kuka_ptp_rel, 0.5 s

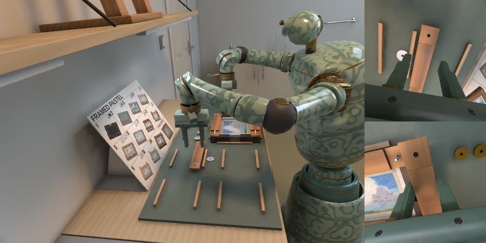R joints 114 24 -86 106 -119 115 44, 473 -53 87, 1 2 -100, 3 -100 -2, 35. L joints 112 55 -85 86 139 -127 -13, 571 356 93, -1 0 -100, 100 0 -1, 45. Torso joints 192. Base. Camera 414 1149 531, 22 -89 -40, -98 -19 -10

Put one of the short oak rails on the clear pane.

R: PTP_REL {A1 -0.06, A2 -5.84, A3 -0.44, A4 -4.11, A5 0.21, A6 0.84, A7 2.04}
R: GRIP(26.2)
